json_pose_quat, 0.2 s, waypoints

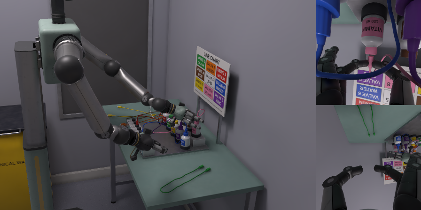R 421 -505 228, 86 20 -47, -23 97 -1, 24, tips 0 -22 129, 23 99 132, 0 20 131, -23 102 129. L 754 -156 169, 91 -21 -37, 22 98 0, 6, tips 0 17 132, 23 -78 145, 0 -6 133, -23 -86 142. Base. Camera -59 -1771 993, 31 87 -39, 95 -32 3
{"right": {"position": [0.421, -0.505, 0.228], "rotation": [0.511, -0.103, 0.852, 0.057], "gripper": 0.024, "thumb": [0.000, -0.022, 0.129], "index": [0.023, 0.099, 0.132], "middle": [0.000, 0.020, 0.131], "ring": [-0.023, 0.102, 0.129]}, "left": {"position": [0.754, -0.156, 0.169], "rotation": [0.558, 0.091, 0.822, -0.064], "gripper": 0.006, "thumb": [0.000, 0.017, 0.132], "index": [0.023, -0.078, 0.145], "middle": [0.000, -0.006, 0.133], "ring": [-0.023, -0.086, 0.142]}, "base": [0.000, 0.000, 0.000]}

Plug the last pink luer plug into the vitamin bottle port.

{"right": {"position": [0.422, -0.506, 0.227], "thumb": [0.000, -0.021, 0.129], "index": [0.023, 0.103, 0.128], "ring": [-0.023, 0.102, 0.130]}, "left": {"position": [0.752, -0.156, 0.160], "rotation": [0.555, 0.092, 0.824, -0.063], "gripper": 0.000, "thumb": [0.000, -0.005, 0.116], "middle": [0.000, 0.024, 0.107], "ring": [-0.023, -0.089, 0.140]}}
